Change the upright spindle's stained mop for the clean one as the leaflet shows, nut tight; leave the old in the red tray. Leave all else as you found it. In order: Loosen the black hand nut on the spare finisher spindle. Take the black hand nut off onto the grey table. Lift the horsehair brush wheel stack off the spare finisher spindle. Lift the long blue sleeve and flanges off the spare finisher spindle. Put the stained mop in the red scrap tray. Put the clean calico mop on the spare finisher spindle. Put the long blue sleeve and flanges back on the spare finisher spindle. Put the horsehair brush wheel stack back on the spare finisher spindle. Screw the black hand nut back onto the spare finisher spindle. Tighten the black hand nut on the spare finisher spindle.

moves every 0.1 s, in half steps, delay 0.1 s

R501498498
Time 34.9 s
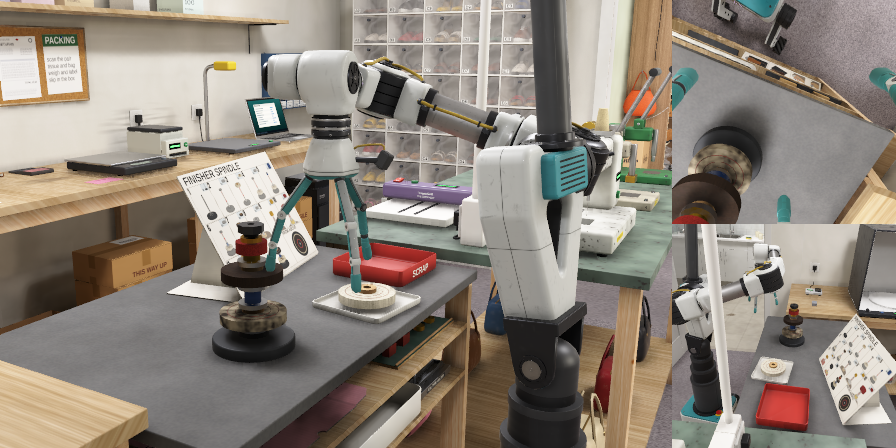C513 R501575526500600500439500421175t500404700i583548700m417548700e524510611

B500504500
B500516500
B500531500
B500545500
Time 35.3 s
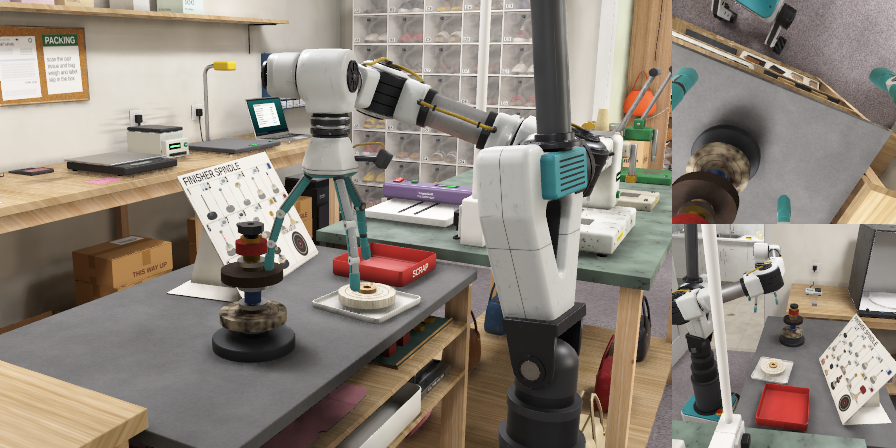C513 R498574522500600499439499421175t500404700i583548700m417548700e520510605

B500555500
B500558500
B500556500
B500549500
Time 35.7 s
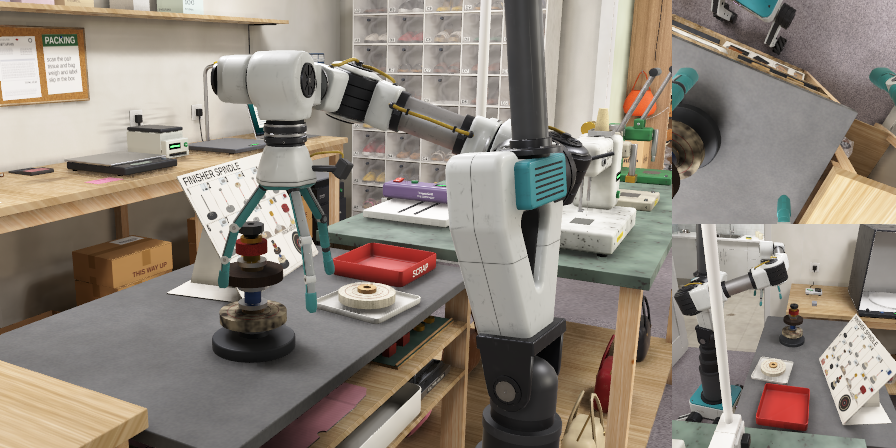C513 R481575500501600500439501421175t500404700i583548700m417548700e504510585

B500538500
B500524500
B500510500
hold
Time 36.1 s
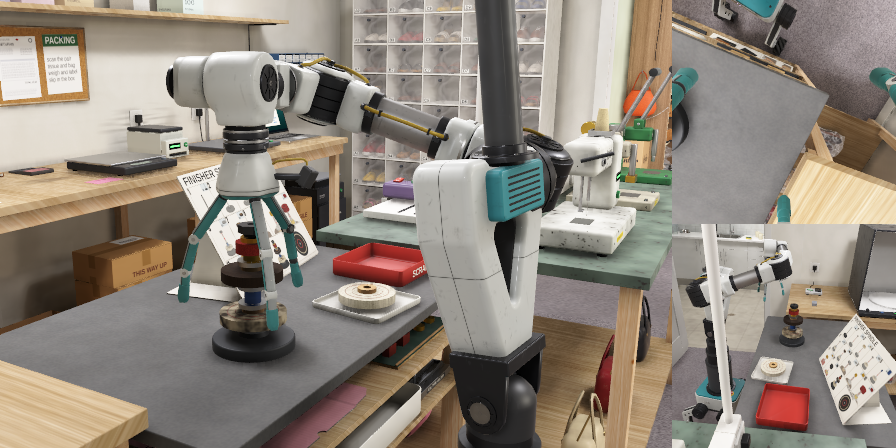C513 R473575490501600500439501421175t500404700i583548700m417548700e498510578

hold
R504498501
hold
hold
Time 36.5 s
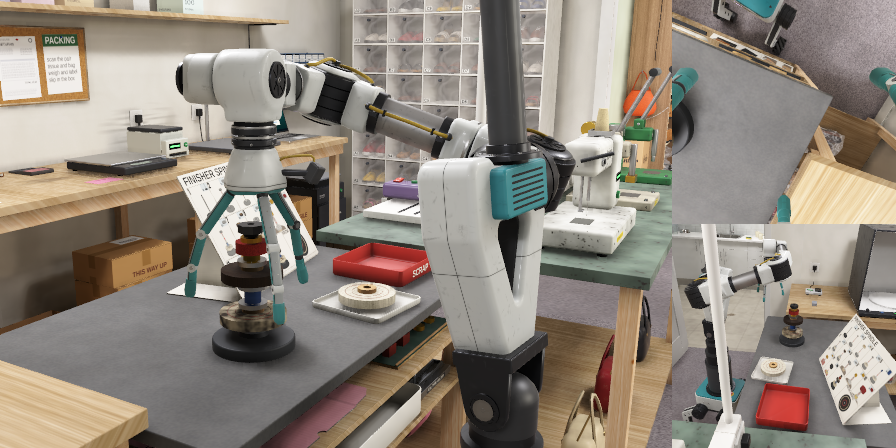C513 R475574493500600500439500421175t500404700i583548700m417548700e498510578

R498494503502544501500t500505500i495497500m505497500 B500500500
R498486516502588501500t500511500i491495500m509495500
R499480529502620501500t500512500i490494500m510494500
R499476534500630500500t500511500i491495500m509495500e529458529
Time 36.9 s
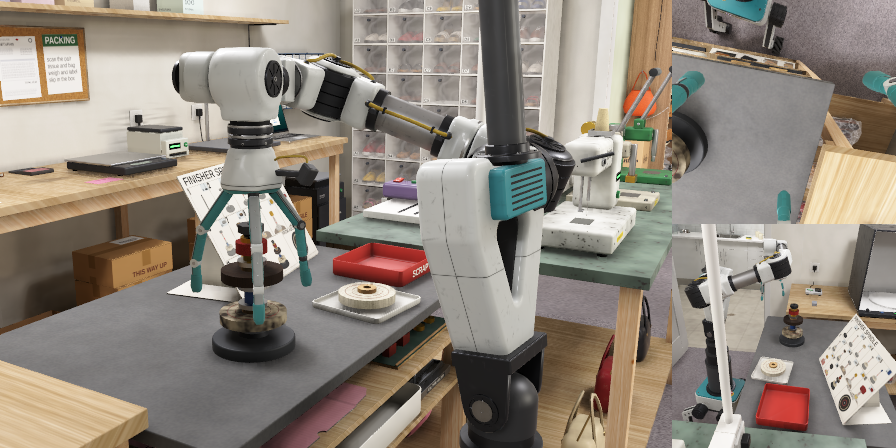C513 R474573495500600501413500451158t500415700i574543700m426543700e500507579

R495472541500632500500t500511500i490495500m510495500e535452533
R494466548500634500500t500511500i491495500m509495500e541448538
R494462555500634500500t500511500i491494500m509494500e545450540
R494460558500632500500t500511500i491494500m509494500e547450537
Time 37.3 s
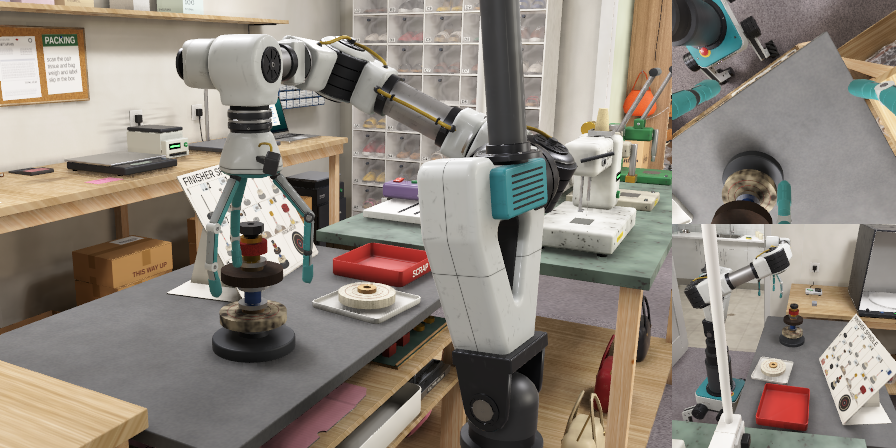C513 R473568503500600501404500528131t500429700i563536700m437536700e507498585

R493458560500632500500t500511500i490494500m510494500e551450538
R492458561500632500500t500511500i490495500m510495500e554450535
R491462563502634501500t500511500i490495500m510495500e557450534
R491466566502634501500t500511500i490494500m510494500e555454530
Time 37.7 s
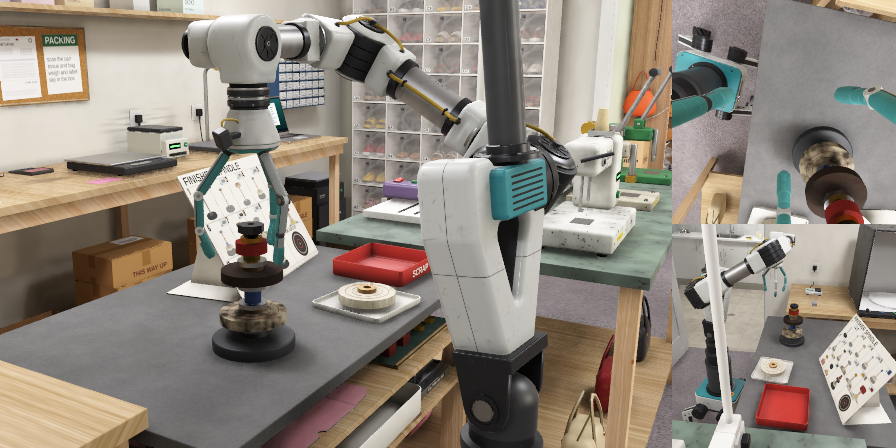C513 R472561514501600500452500588102t500444700i550529700m450529700e516489591

R491472566502634501500t500511500i490494500m510494500e556456529
R490476567502632501500t500512500i490494500m510494500e554460525
R489480569500632500500t500512500i490494500m510494500e556460522
R489484572502632501500t500504500i496498500m504498500
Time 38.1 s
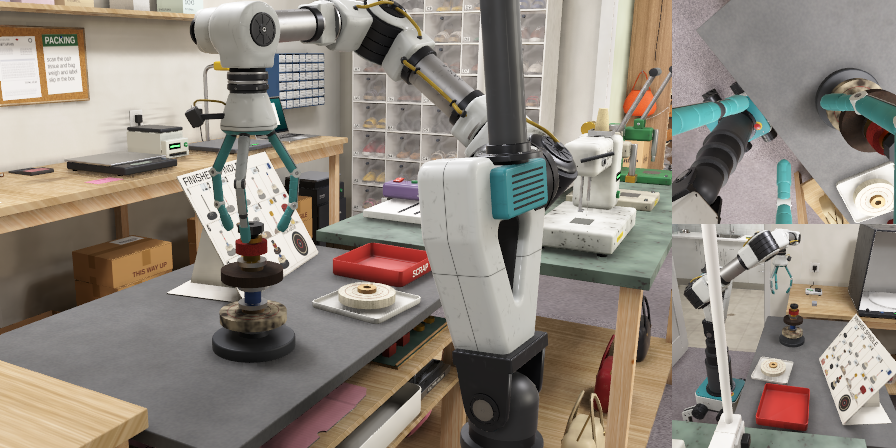C513 R470557526501600500529500596072t500459700i537522700m463521700e525481595

R489488572502632501500t500511498i485492497m515492497
R491492570502632501500t500503500i498499500m502499500
R491496570500634500500t500505499i494497499m506497499e548468508
R489498572502634501500t500498501i503501501m497501501e548466503
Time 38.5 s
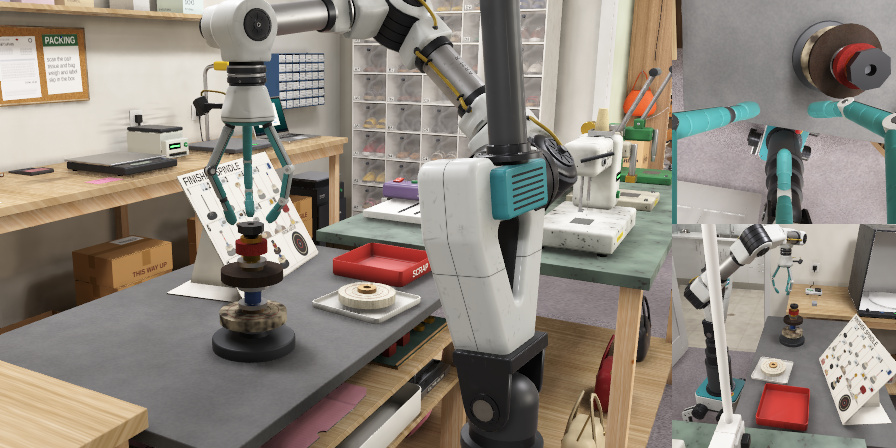C513 R468556538501600500588499547057t500465699i530518699m470518699e534475598

R489500572502634501500e546468499
R489502569502632501500e540472497
R490502564502632501500e532478497
R492502558502632501500e522490507
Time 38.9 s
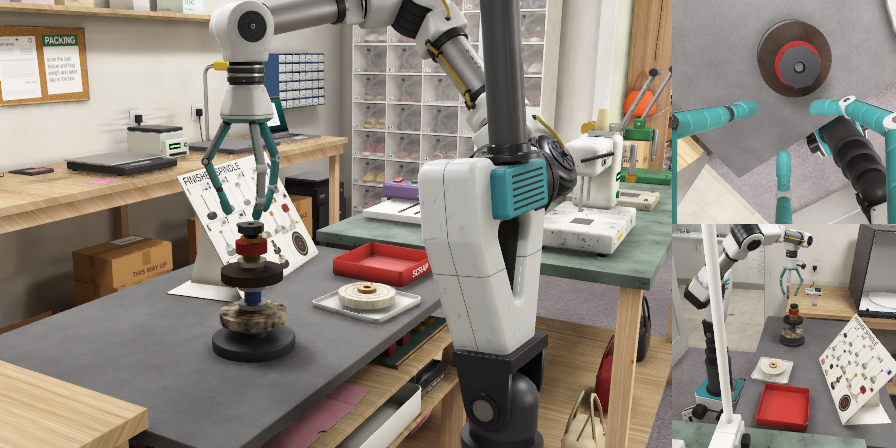C513 R466556551501600500595499470058t500464700i531517699m469517699e542470597

R493502550502632501500e514504518
R495502541502632501500e510506517
R496502532500634500500e505506514
R496500522500626500500e501510516
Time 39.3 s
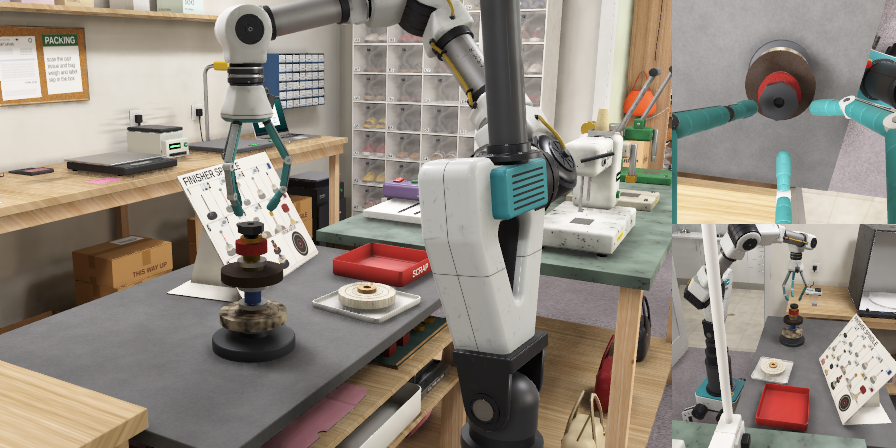C513 R465557559500600500546500411058t500464700i531517699m469517699e544470599

R499500512500590500500e498512516
R499500504e497510510
Re498506506
R501496496502504501500
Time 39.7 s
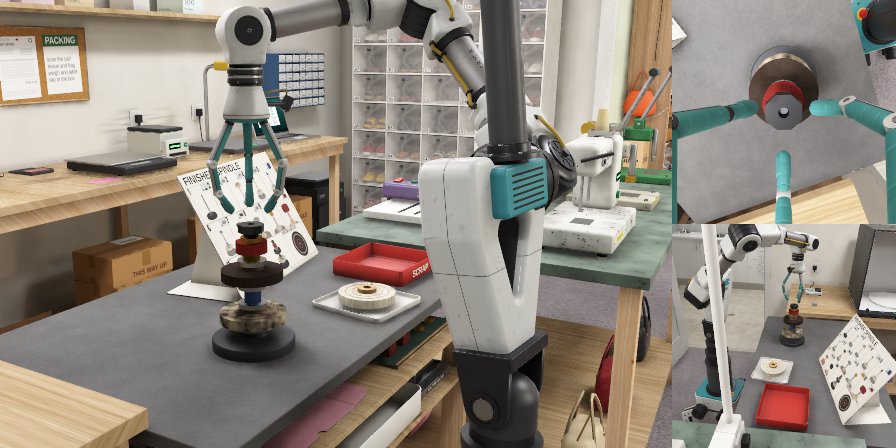C513 R465557561500600500509500400058t500464700i531517699m469517699e544471601

hold
R500498497
hold
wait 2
R502498494
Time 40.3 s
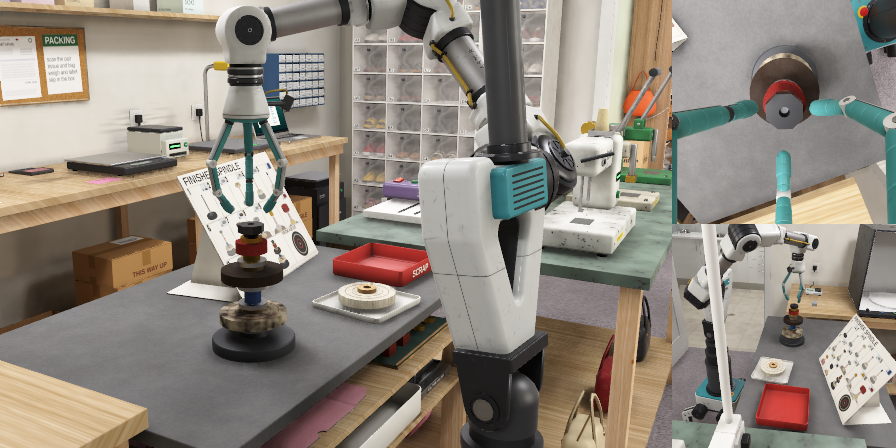C513 R465557561500600500508500400058t500464700i531517699m469517699e544471601

hold
hold
hold
hold
R502508497500538500500e497502500
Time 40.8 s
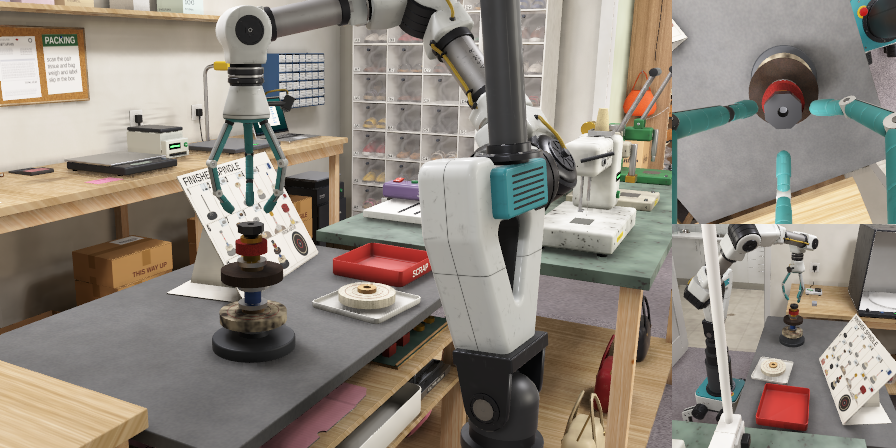C513 R465557561500600500508500400058t500464700i531517699m469517699e544471600

R502522497500576500500e496504502
R502536497500606500500
R501542498500614500500
R500540497500616500500
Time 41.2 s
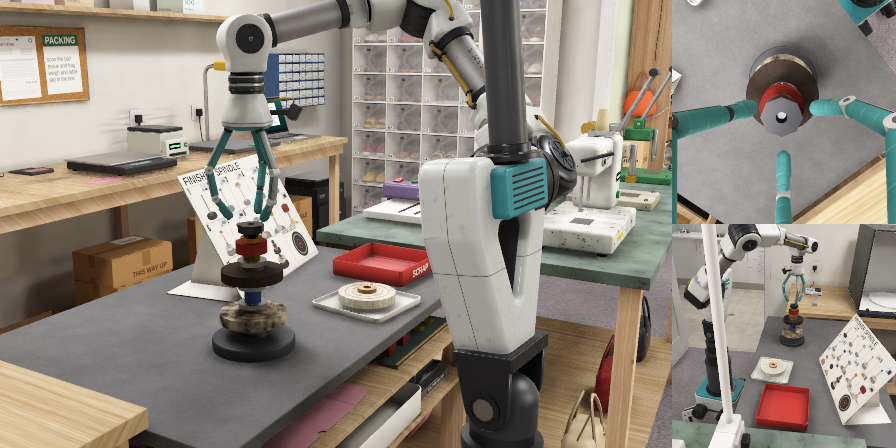C513 R465562561500600500458500409058t500464700i531517699m469517699e544470599

R501532496500610500500
R500518497500578500500
R501508498500542500500
hold
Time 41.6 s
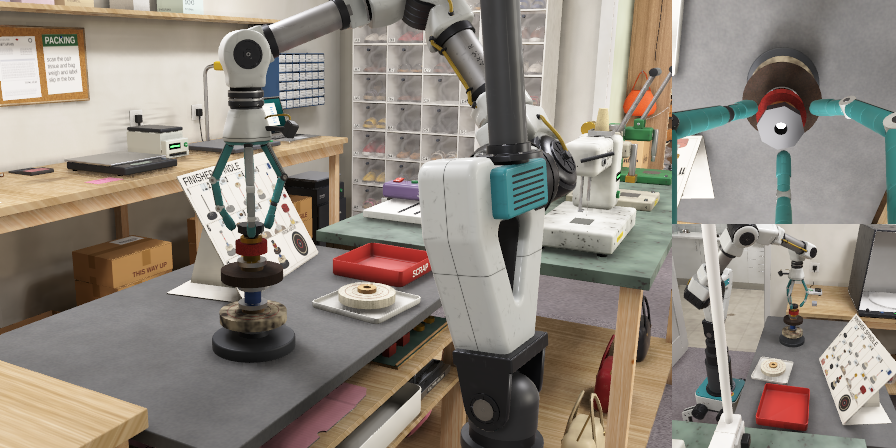C513 R465567561501600500419501441058t500464700i531517699m469517699e544467594

hold
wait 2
Rt500506500i495498500m505498500
Rt500512500i491495500m509495500
Rt500512500i490494500m510494500
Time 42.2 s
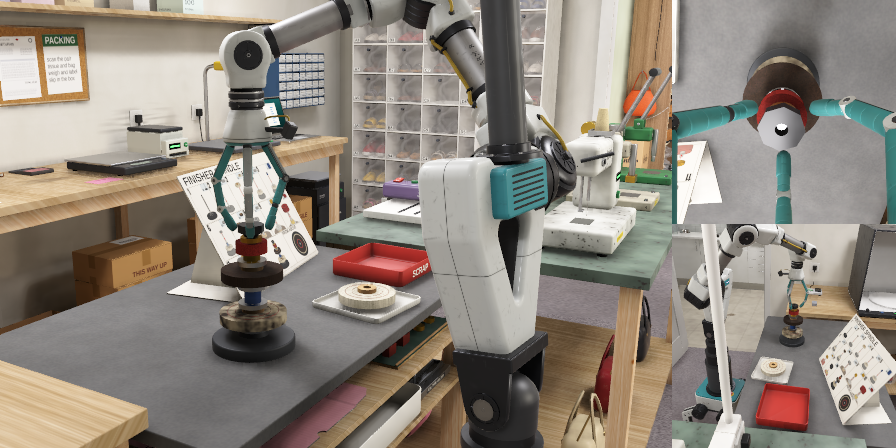C513 R465567561501600500418501443052t500468700i528516699m472516699e544467594

R500498497502496501500t500503500i497498500m503498500
R500498497500484503500t500509497i490494497m511494497
R500498497500466500500t500518493i480488492m522487491
R500498497500446500500t500525491i473484489m529483488
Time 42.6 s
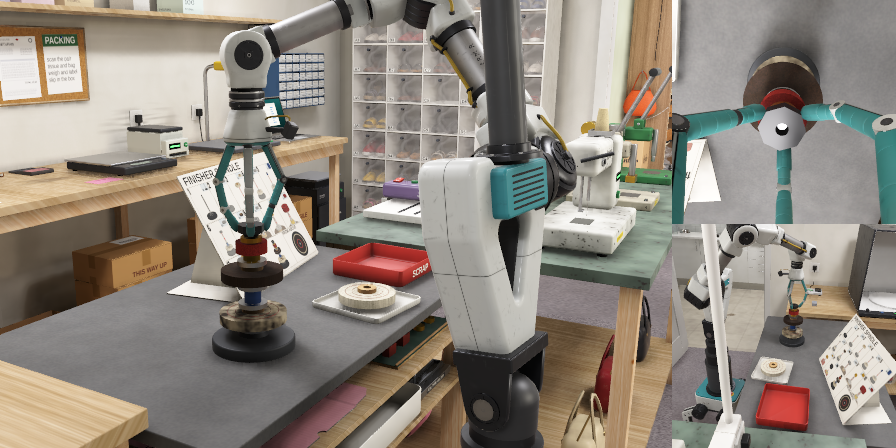C513 R465567561500600500421500438038t500474699i521512699m477513699e544468595

R500498497500426500500t500521493i478485491m526486490
R498496499500404500500t500523492i478481490m530486488
R497496500500384500500t500523493i482478491m533489489
R496496499500372500500i483477491m534490488e486542542
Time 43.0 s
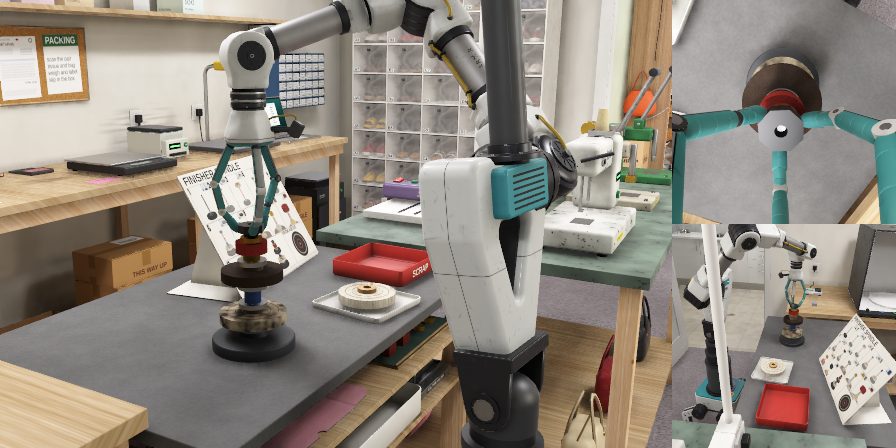C513 R466567561500600500456500410036t500475698i516515698m475510699e542473601

R497496498500368500500i481478490
R499496494502368501500i475482489m526484489
R501496496502368501500i472483489m523482490
R501496496500368500500
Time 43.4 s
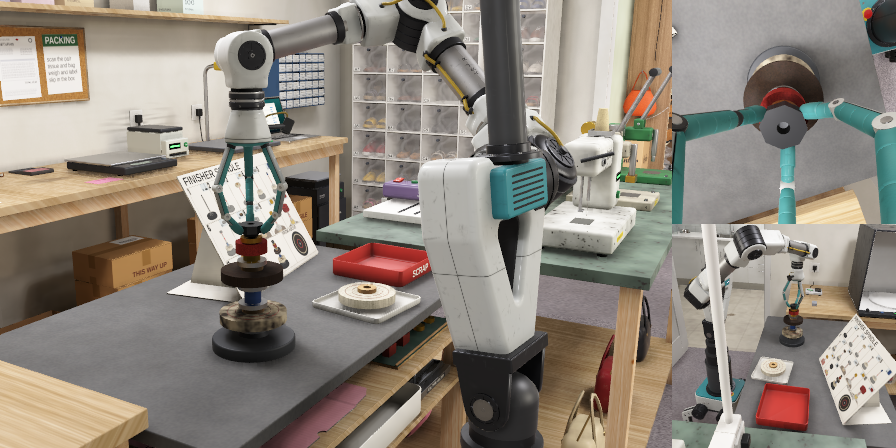C513 R465567561500600500531500405036t500475698i523510698m482515698e540480608

R500496497500368500500i472484489m522482490e485544531
R500496497500368500500
R500496497500368500500
R499496494500368500500m523481490
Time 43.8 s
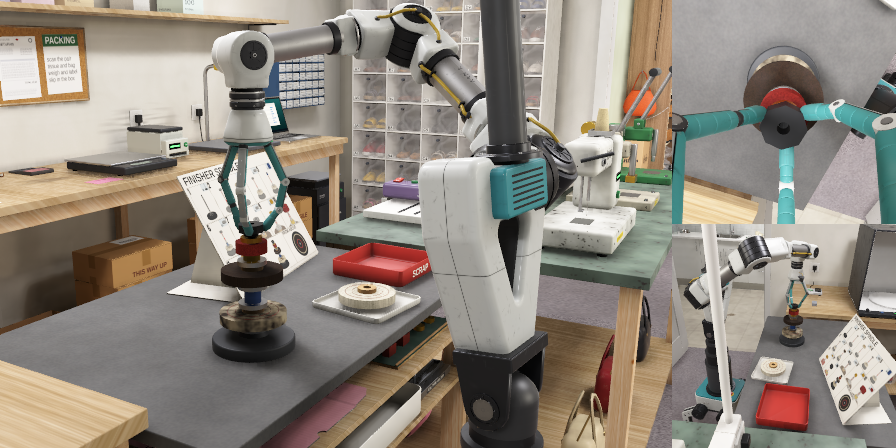C513 R466567561500600500589500454036t500475698i522512698m481514698e537487613

R499496494500368500500e487538520
R499496494502368501500
R499496494500370500500
R499496494500370500500
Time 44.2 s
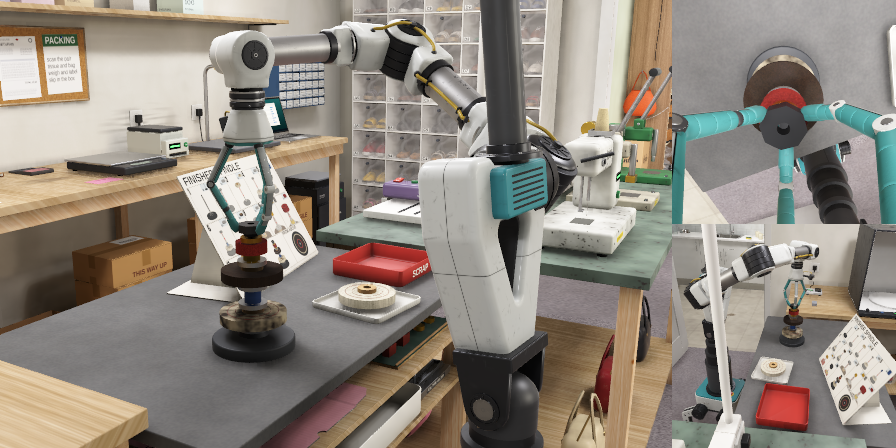C513 R466567562500600501595500530036t500475698i521512698m480514698e535494616

R499496494500368500500t500522493i473482488m523480489e490536517
R499496494500368500500
R500496493500368500500
R500496493500368500500
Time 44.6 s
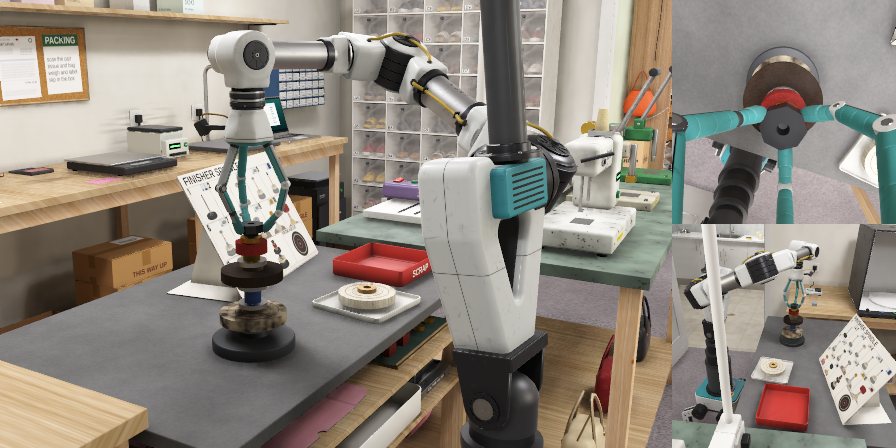C513 R465567562500600501547499588036t500475698i521513698m479513698e533499618

R500496493500368500500i475481489m525480489e490532510
R500496493500368500500
R500496493500368500500
R502496494500368500500
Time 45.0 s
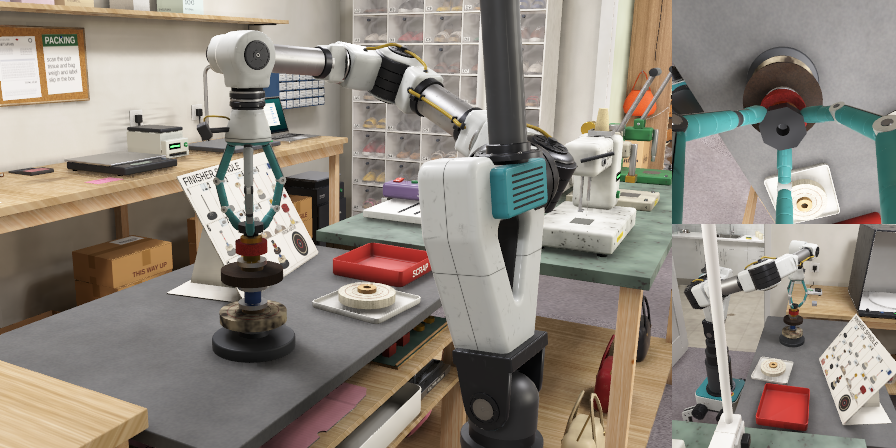C513 R465567562500600500471499596036t500475698i520513698m479513698e531505620

R502496494501368498500e491530508
R502496494501368498500i476480489
R502496494501368498500
R502496494500368500500e495524506
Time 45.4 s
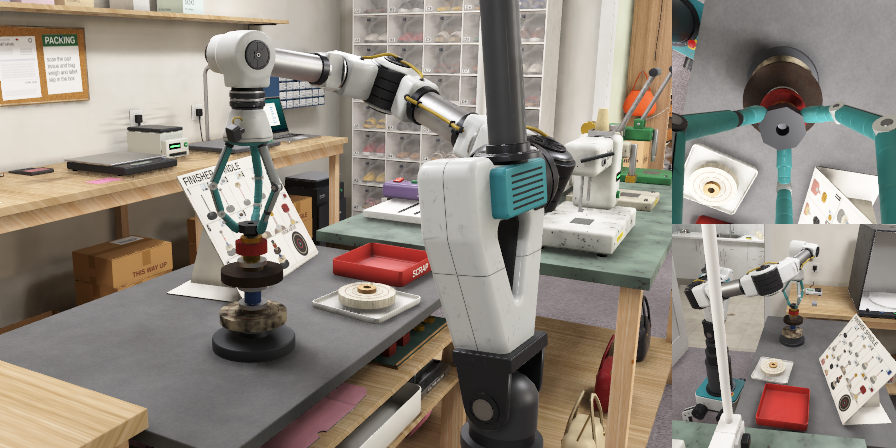C513 R465566561500600500412500548036t500475698i520512698m478513698e529510621

R501496496500374500500
R502496497501400498500
R502496497501430498500i477480490
R502496497501450498500
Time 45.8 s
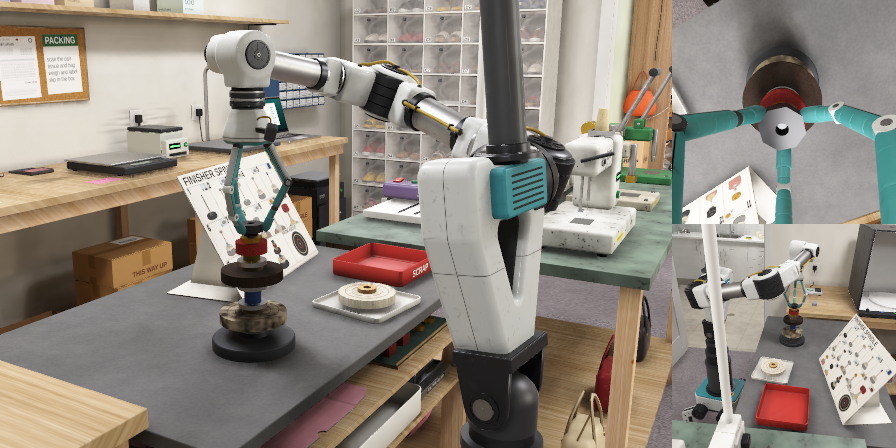C513 R465566561500600500402500482036t500475698i520512698m479512698e528513621

R502496497500460500500
R502496497500464500500
R501496496500464500500e492522501
R501496496500464500500e468580499
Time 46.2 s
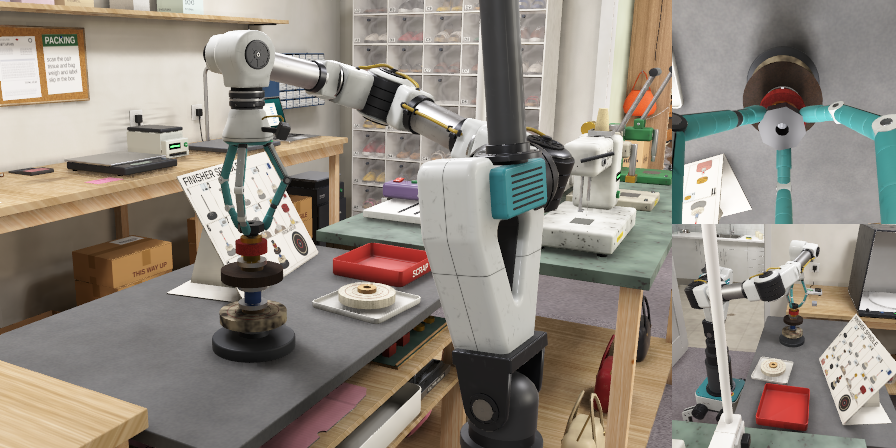C513 R465566561500600500409500458036t500475698i520512698m479512698e527515621

R501496498500474500500e464598498
R501498498500486500500
hold
hold
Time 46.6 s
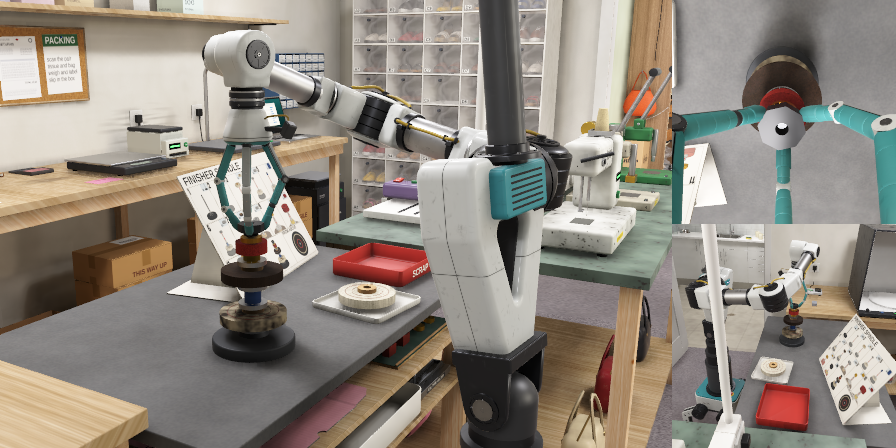C513 R465566561500600499416500446036t500474698i520511698m479512698e522527621

hold
Rt500519494i480483491m522484491
Rt500508498i492493497m509493497e506488502
R501496498500502500500t500499500i500500501m499500500
R501496498500504500500t500499500i501501500m499501500e510476503
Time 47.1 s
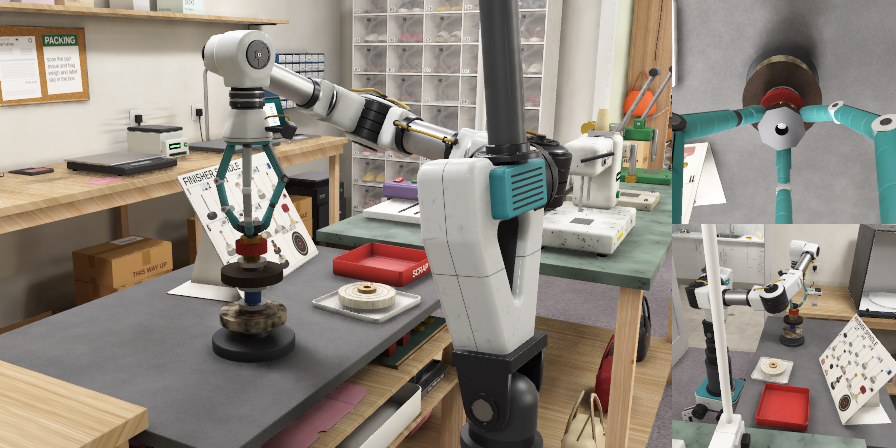C513 R465566561500600500416500446037t500474698i521512698m478512699e523526621

R502498497500506500500t500498500i501500500m498500500e510476503
R500498497500514500500t500498500i501500499m498500500e513466502
R501498496500552500500t500497500i503501500m497501500e525442503
R500498497500594500500t500498500e524438501
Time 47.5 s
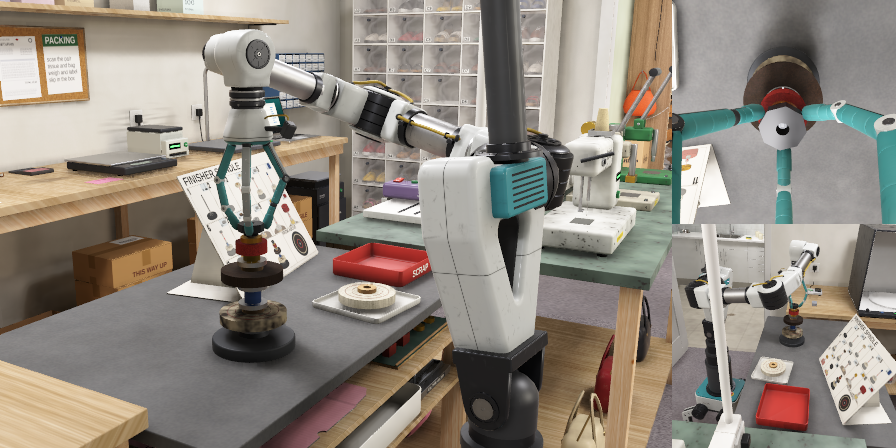C513 R465566561500600500413500451042t500471698i523513698m476514699e525519621

R501498498500624500500i502501500
R502498497500636500500t500499500i503502500m498501500
R500498497500640500500t500498501i503502501
R500498497500640500500m498501501e514474501
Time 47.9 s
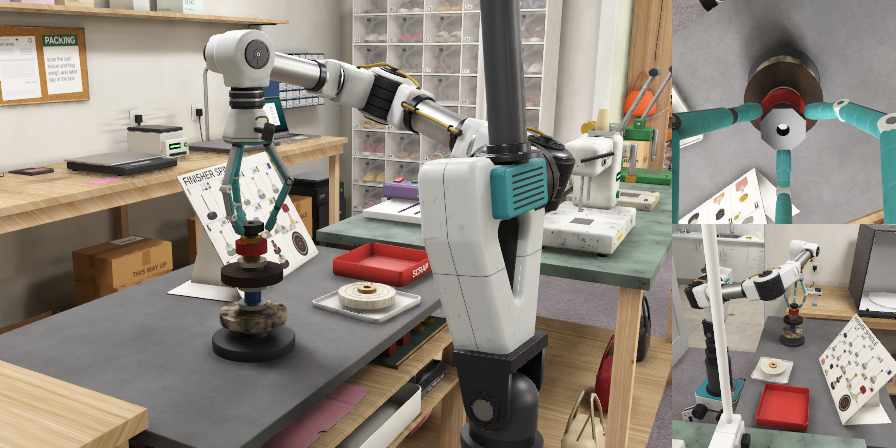C513 R465566561500600500402500519048t500469698i526515699m473515699e528512621

R500498497502640501500
R501498496502640501500i501500500
R501498496500642503500
R501498496499642502500e514474498
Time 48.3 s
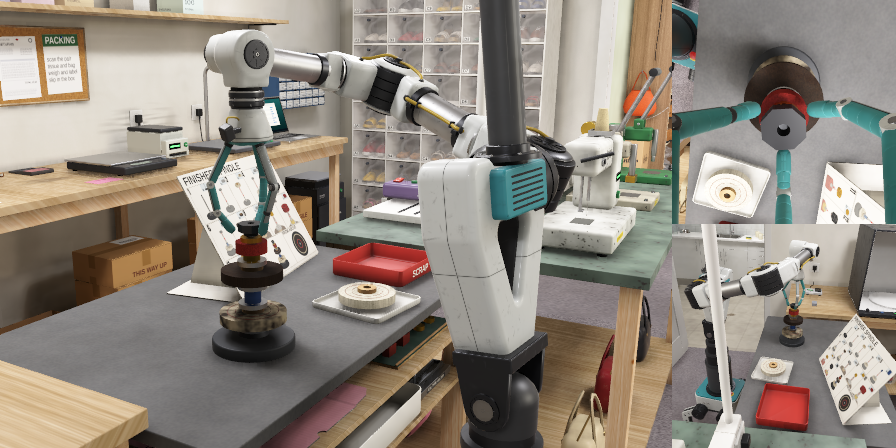C513 R465566561500600501448500586052t500467699i528516699m471516700e530507620

R501498498499642502500
R501496498500640500500
R500498497500640500500e515468493
R500498497500640500500
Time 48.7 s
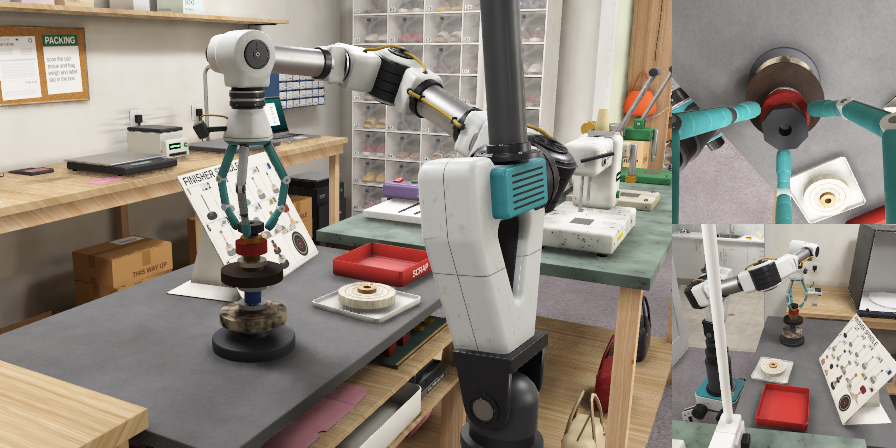C513 R465566561500600500529500596052t500467699i529516699m471516700e532502619

R501498496500640500500
R501498496500640500500
R500498497502642501500
R500498497502642501500
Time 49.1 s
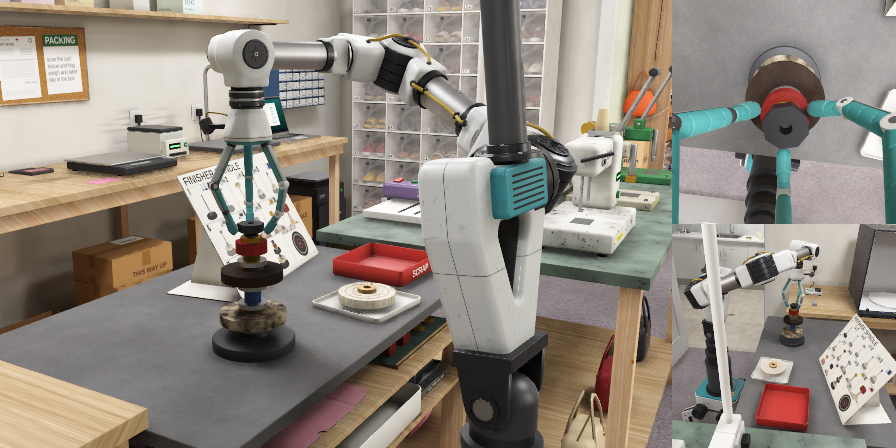C513 R465566561501600500590499543052t500467699i529516699m471516700e534496617

R502498497502640501500
R501496496499640502500
R500498497499640502500
R500498497500642500500
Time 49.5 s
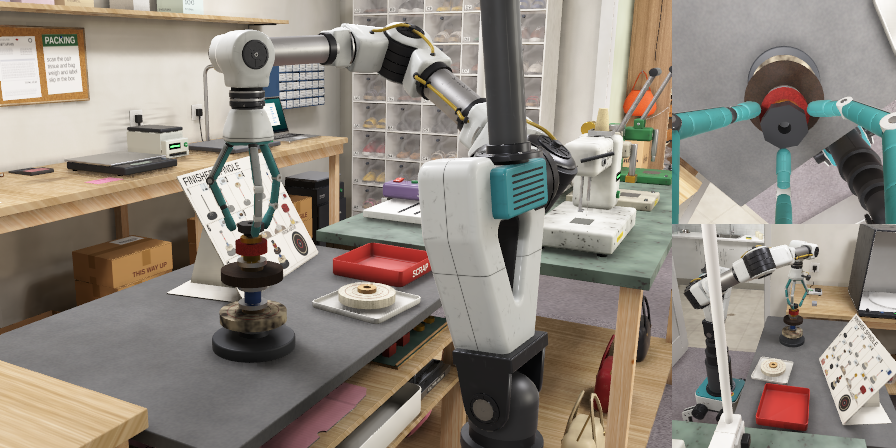C513 R465566561500600500592500462052t500467699i529516699m471516700e536491615

R501498498500640500500e515460479
R501498496500640500500
R501498496500640500500
R500498497500642500500
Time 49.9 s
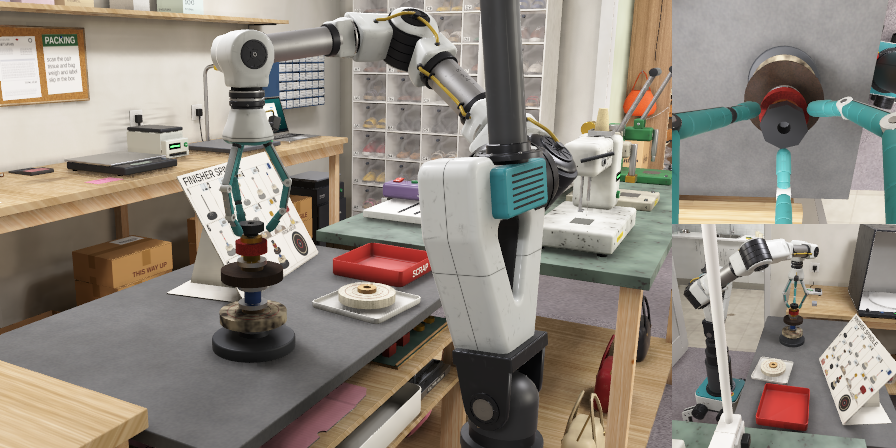C513 R465566561500600500534500406052t500467699i529516699m471516700e539484611

R501498498500642500500e517456467
R501498498500640500500
R502498497500640500500
R500498497502632501500
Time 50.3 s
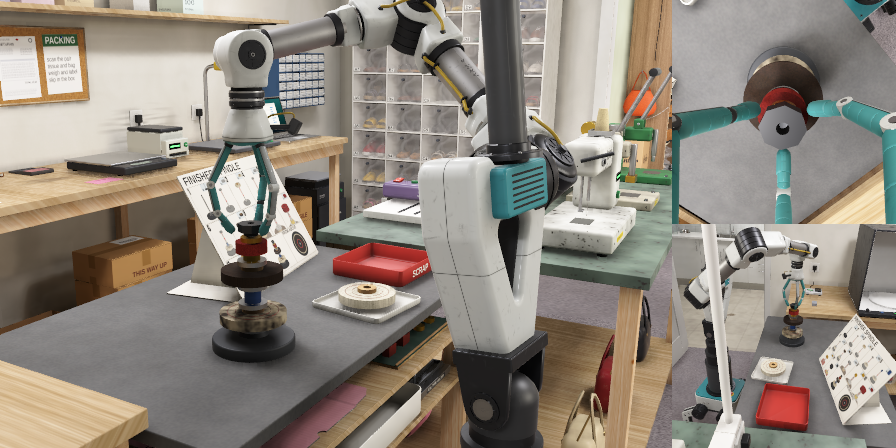C513 R466566561500600500453500412052t500467699i529516699m471516700e541476604

R498498499502594501500
R500498497500550500500
hold
hold
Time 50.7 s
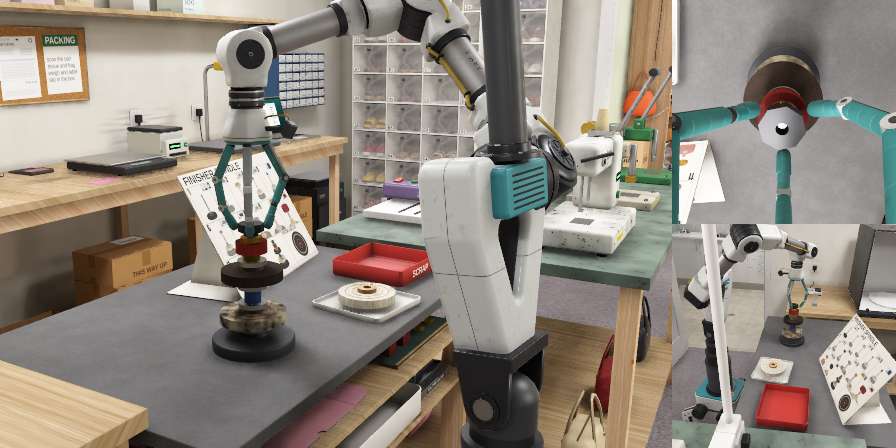C513 R465566561500600500415501447052t500467699i529516699m471516700e542472601

hold
hold
Rt500505500i495498500m505497500
R500498497500500503500t500511500i490495500m510495500
Rt500503499i495498499m505498499
